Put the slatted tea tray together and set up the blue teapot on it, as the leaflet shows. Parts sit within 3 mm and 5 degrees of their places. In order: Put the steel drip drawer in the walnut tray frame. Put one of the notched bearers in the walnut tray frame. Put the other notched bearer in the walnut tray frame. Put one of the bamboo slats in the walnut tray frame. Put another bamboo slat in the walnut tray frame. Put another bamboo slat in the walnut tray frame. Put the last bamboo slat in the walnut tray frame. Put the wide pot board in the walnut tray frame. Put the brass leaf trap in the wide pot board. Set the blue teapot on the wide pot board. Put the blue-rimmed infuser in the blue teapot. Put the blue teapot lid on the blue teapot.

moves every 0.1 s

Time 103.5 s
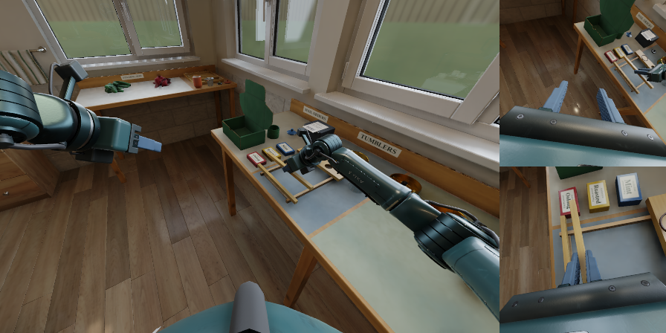C539 R534609383466578552584500555012e589578291 L441554334514567573598500481056e367530259 E500539

R528473487499485500500
R533479485499482500500
R535484483500481500500
R536488482500482501500
R535491483499483501500
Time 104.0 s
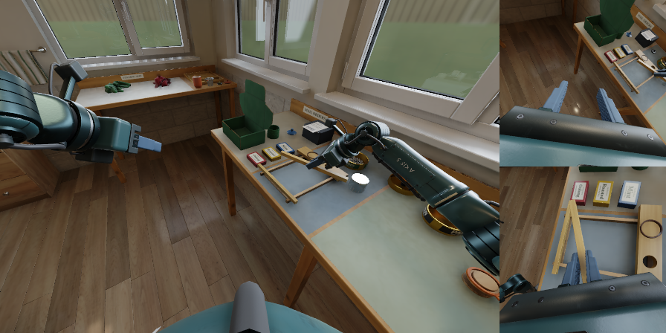C539 R553599374451578538562500579012e603572284 L441554334514567573598500481056e367530259 E500539

R528495486499485500500
R519497491500489499500
R510498496
R503499498500498500500
R500500500
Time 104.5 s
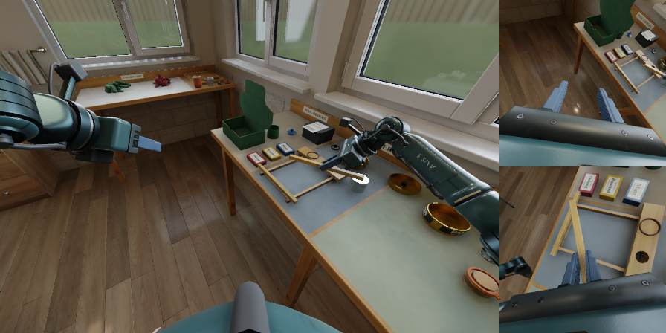C539 R560598370446578531550500587012e607569282 L441554334514567573598500481056e367530259 E500539

hold
hold
B499500499
B496497494
B489493483
R501500499 B481488470
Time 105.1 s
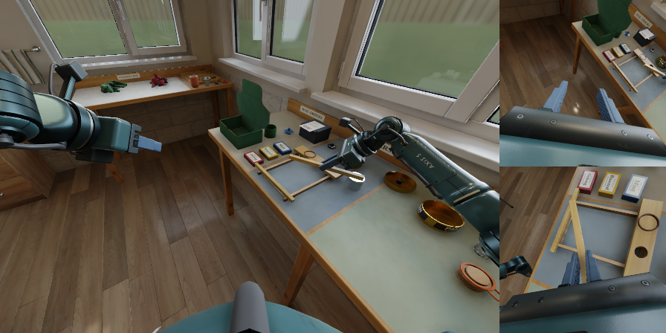C539 R560598370447579531550500587012e607569281 L441554334514567573598500481056e368530258 E500539

B474483459
B468479449
B462476440
B457474433
B454472428
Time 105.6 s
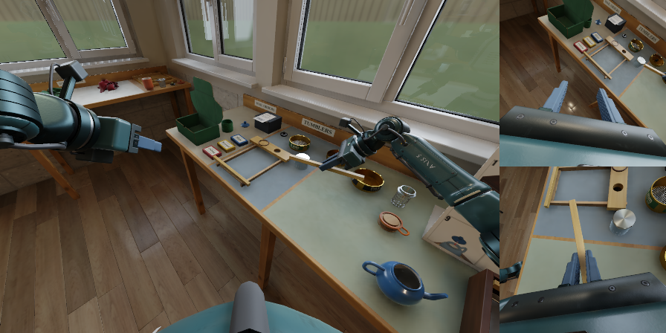C539 R560598370446578531550500586012e607569282 L441554334514567573598500481056e367530259 E500539

B452471425
B451471424
B452472425
B454473428
B457474433
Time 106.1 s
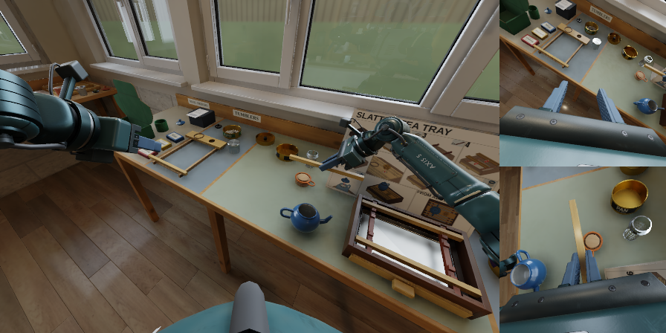C539 R560598370446578531550500586012e610569276 L441553334514567573598500481056e370530260 E500539

B462476440
B468480449
B474484458
B481488469
B489492481
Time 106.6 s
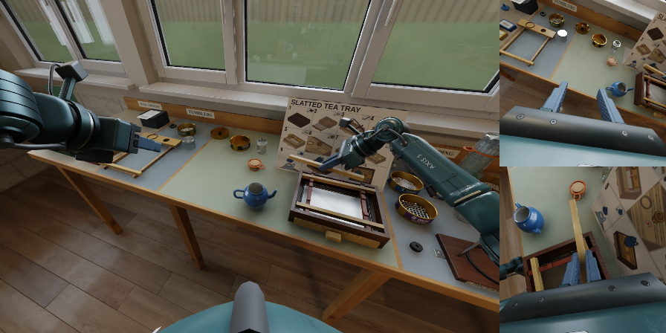C539 R560598371446578531550500586012e608569280 L441553334514567573598500481056e368530260 E500539

hold
hold
hold
hold
hold
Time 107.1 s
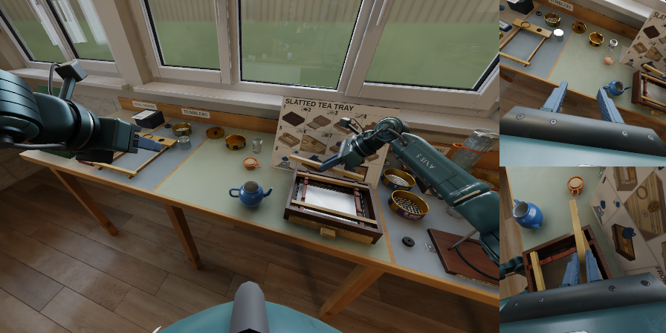C539 R560598370446579531550500586012e607569282 L441554334514567573598500481056e368530259 E500539

hold
hold
R507505495500496500500
R515511490500491500500
R520516487499489500500
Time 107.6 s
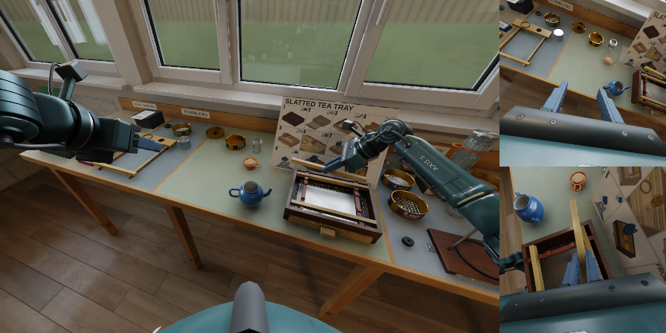C539 R563600368445578528545500590012e608570281 L441554334514567573598500481056e367530259 E500539

R520518487499489500500
R514519491500492500500
R506518496
R500510499
R499503500
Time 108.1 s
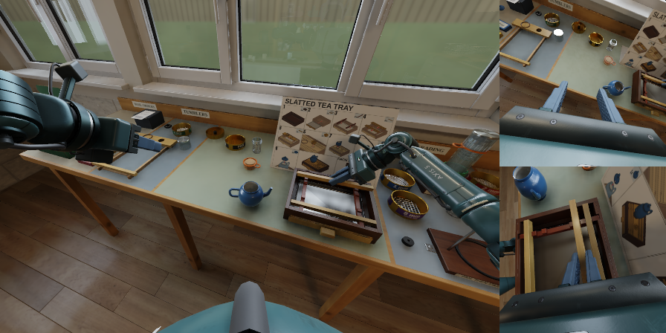C539 R569609364442579521534500594012e608572278 L441554334514567573598500481056e367530259 E500539

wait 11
R500500501
hold
hold
hold
R499501499
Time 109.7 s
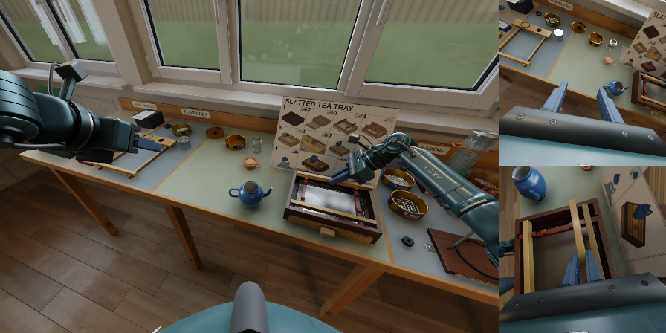C539 R569609365442579521534500594012e608572279 L441554334514567573598500481056e367530259 E500539

R498502499500500501500
R499505499
R499508500
R500508500
R500506500
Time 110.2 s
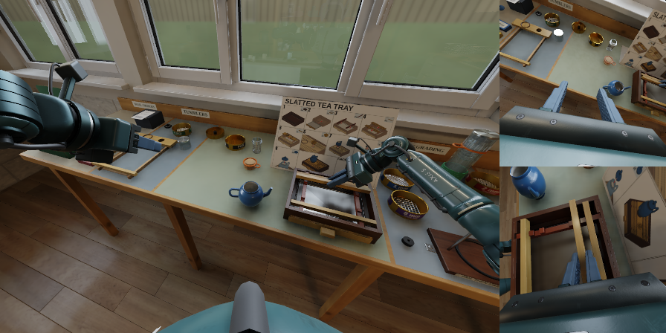C539 R568612364441578521534500594012e608573278 L441554334514567573598500481056e367530259 E500539

R500505500
R500505500
R501504501
R501502502
R500501500
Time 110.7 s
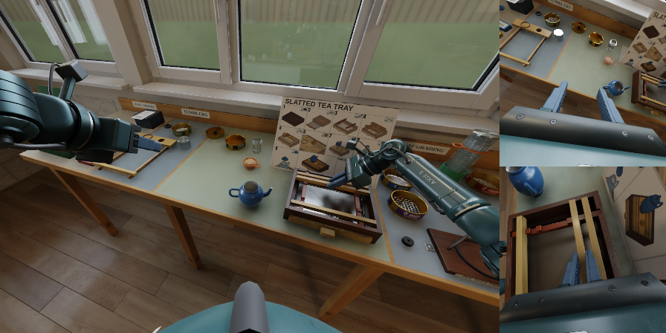C539 R568614365441578521534501594012e607574279 L441553334514567573598500481056e367530259 E500539

R499501498
R499502499
R500501502
R500501502
R500502500
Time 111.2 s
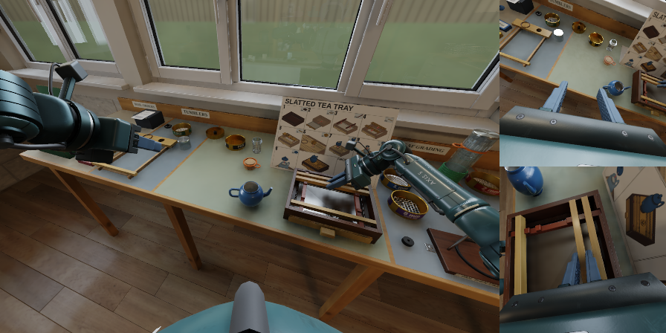C539 R568615365441578521534500594012e607574279 L441553334514567573598500481056e367530259 E500539

hold
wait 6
R500502500500500500510
R500502500500500500504
hold
hold
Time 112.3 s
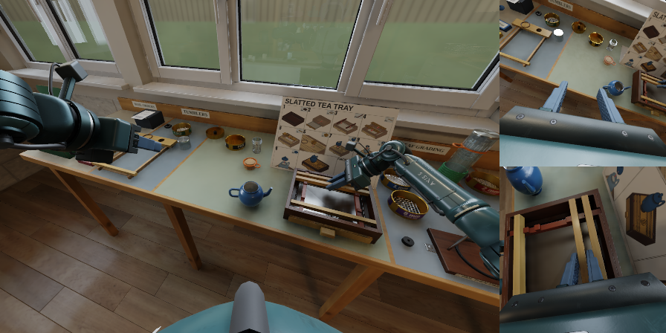C539 R568615365441578521534500594016e607574278 L441554334514567573598500481056e367530259 E500539

R500495500
R500485500
R496478501500502500500
R489478504500505500500
R481482508500508500513
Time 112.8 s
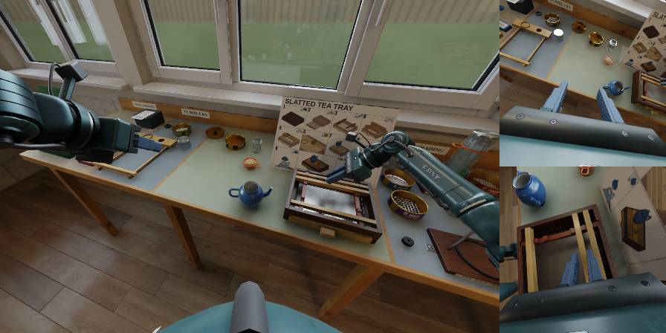C539 R565606366443578524539500592016e608572279 L441553334514567573598500481056e367530259 E500539

R472487511500511500500
R466491512500514500500
R465492512500515499500
R468494511500514499500
R474496510500511500500
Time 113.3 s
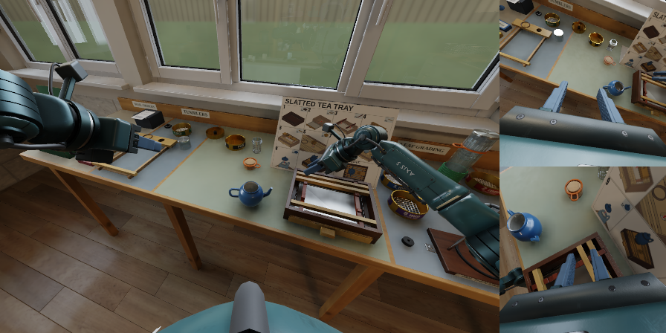C539 R548602372451579537560500580029e604572283 L441554334514567573598500481056e368530259 E500539

R483498507500507501500
hold
R499500500500501500500
hold
hold
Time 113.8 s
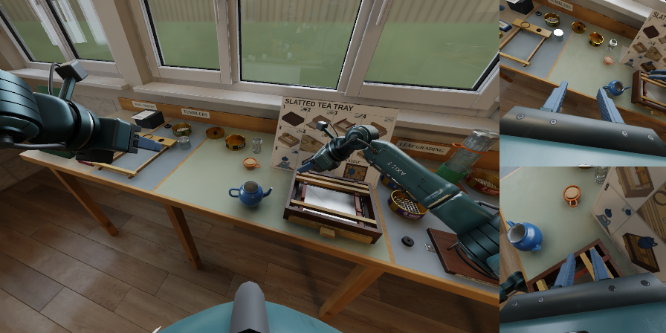C539 R545602373452579539564501577029e602572285 L441554334514567573598500481056e367530259 E500539

B502501503
B507505511
B514511523
B521516536
B527521547
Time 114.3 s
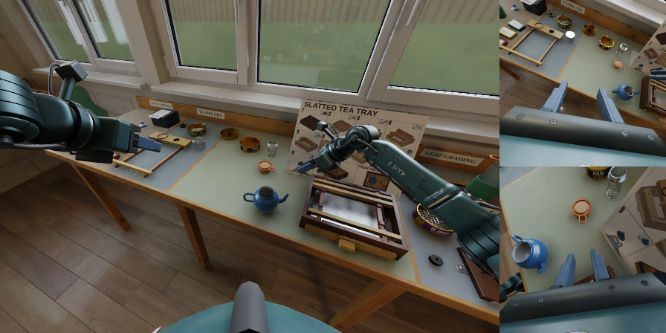C539 R545602373452579539564501577029e604572281 L441553334514567573598500481056e369530260 E500539

B532526556
B536530563
B539533569
B542535574
B543536576
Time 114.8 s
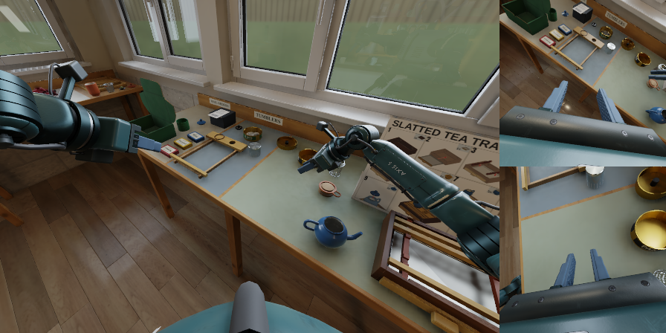C539 R545602373452579539564501577029e605572279 L441553334514567573598500481056e370530260 E500539

B542536576
B541535573
B539532569
B536529563
B531525555
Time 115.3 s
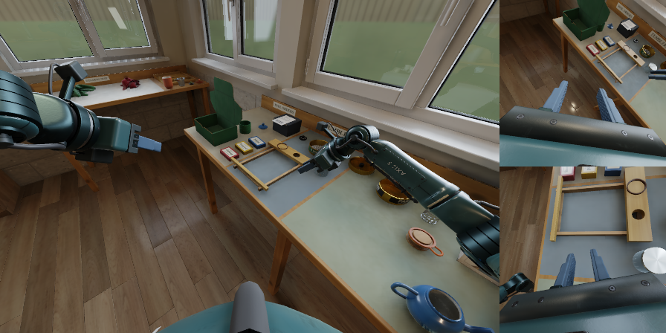C539 R545602373452579539564501577029e604572281 L441554334514567573598500481056e370530259 E500539

B526521546
B520516535
B514510524
B506505511
hold
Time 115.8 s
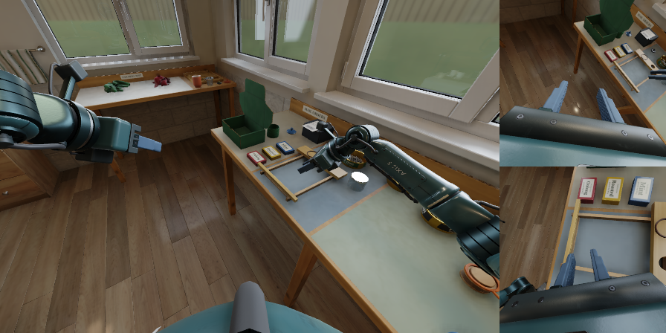C539 R545602373452579539564501577029e602572285 L441554334514567573598500481056e368530259 E500539

hold
hold
hold
hold
hold
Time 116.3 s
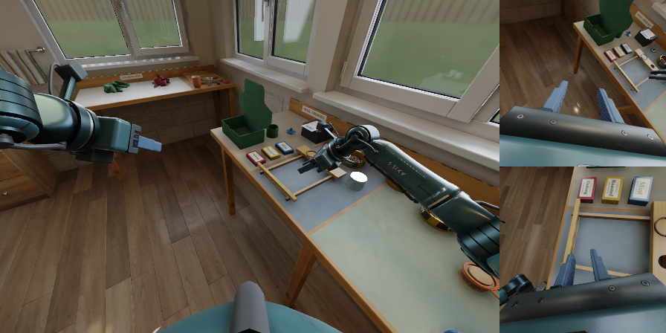C539 R545602373452579539564501577029e602572285 L441554334514567573598500481056e367530259 E500539

R488501505500505500500
R476503510500511500500
R466505512500515499500
R464507514501517499500
R464511514501516500500
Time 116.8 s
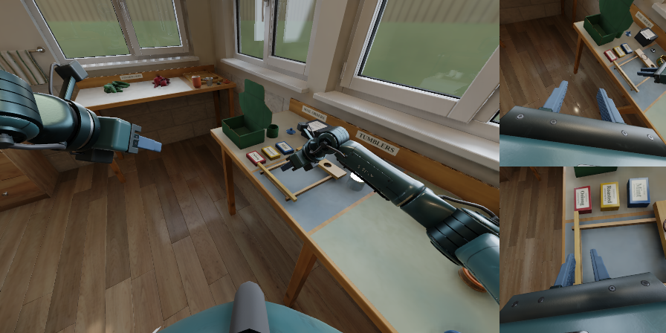C539 R530605379463579549580500560029e593574290 L441554334514567573598500481056e367530259 E500539

R468515512500514500500
R480518508500509500500
R492519503501504500500
R499513500
hold
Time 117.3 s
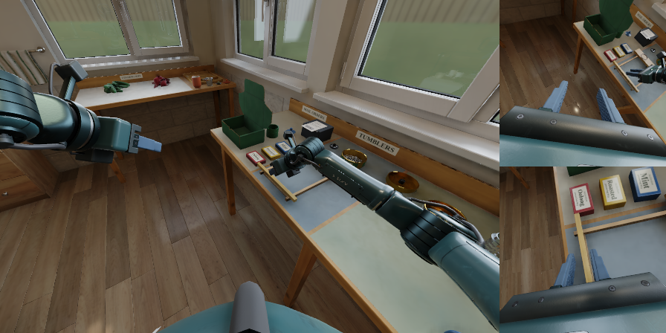C539 R522613382469579553587500550029e584578293 L441553334514567573598500481056e367530259 E500539

hold
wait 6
R501500500
hold
hold
hold
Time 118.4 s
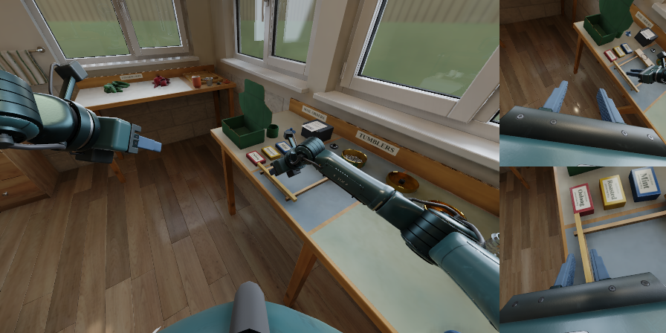C539 R523612382469579553586500550029e584578293 L441554334514567573598500481056e367530259 E500539

R500510499499501499500
R501519499
R500520500
R500516500
R500514500
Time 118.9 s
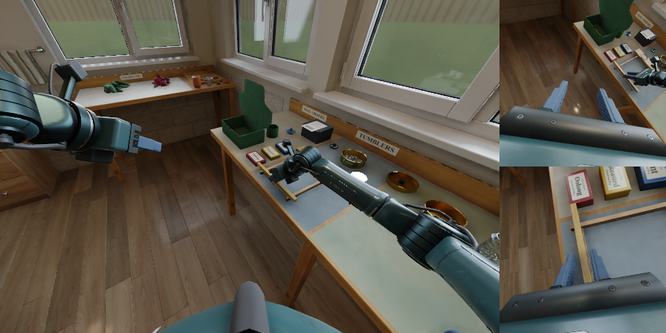C539 R523620382470579553587500549029e583581292 L441554334514567573598500481056e367530259 E500539

R500512500
R500507500
hold
hold
R500500500500500500471
hold
